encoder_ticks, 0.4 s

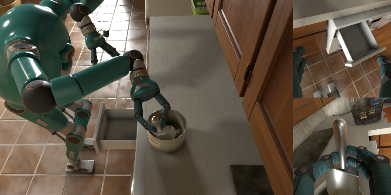R joints 107 87 -74 103 -150 109 25, 589 -535 154, 33 -89 -30, -93 -26 -27, 10, tips 0 -13 145, 12 14 146, -12 14 146. L joints 139 31 -78 117 -105 71 10, 387 -168 88, 43 -41 -81, -45 -87 20, 126, tips 0 75 145, 12 -74 147, -12 -74 147. Torso joints 371. Camera 594 -953 677, -5 71 -70, 100 3 -5
3268,3034,1207,3217,336,3287,2333,10,0,-13,145,12,14,146,-12,14,146,3633,2403,1162,3379,856,2860,2162,126,0,75,145,12,-74,147,-12,-74,147,371

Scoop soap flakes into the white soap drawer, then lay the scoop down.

3214,3100,1313,3213,548,3144,2476,0,0,18,126,12,-11,133,-12,-12,133,3633,2404,1162,3379,856,2860,2162,126,0,75,145,12,-74,147,-12,-74,147,370
